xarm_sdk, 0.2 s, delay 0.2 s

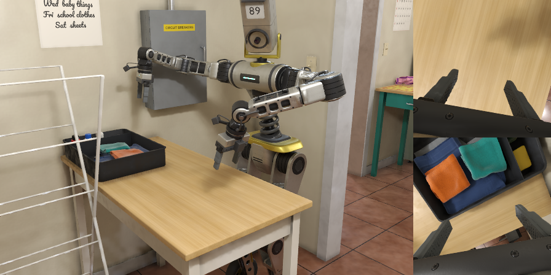R 391 -446 291, 14 -4 -99, -26 -97 0, 110. L 421 218 156, 2 -35 -94, -100 -6 0, 80. Base. Camera 1256 1225 631, -57 -77 -28, -80 60 -1
right.set_servo_cartesian([391.2, -445.9, 291.4, -180.0, -8.1, -14.9])
right.set_gripper_position(848)
left.set_servo_cartesian([420.8, 217.9, 156.1, -179.9, -20.3, -86.8])
left.set_gripper_position(616)
base.move(0.0, 0.0, 0.0)

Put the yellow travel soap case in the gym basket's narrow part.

finish()
